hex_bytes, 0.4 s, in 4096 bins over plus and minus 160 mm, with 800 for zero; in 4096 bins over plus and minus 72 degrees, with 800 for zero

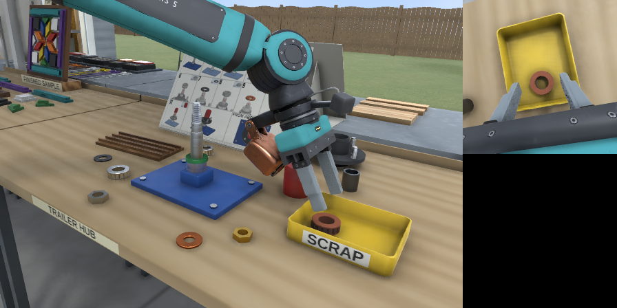R 162 260 509, 38 88 -27, -57 0 -82, 63. Base. Camera 325, 1 36 93, 100 -3 0

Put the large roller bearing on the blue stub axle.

6FA87E3778008008006D1800800800
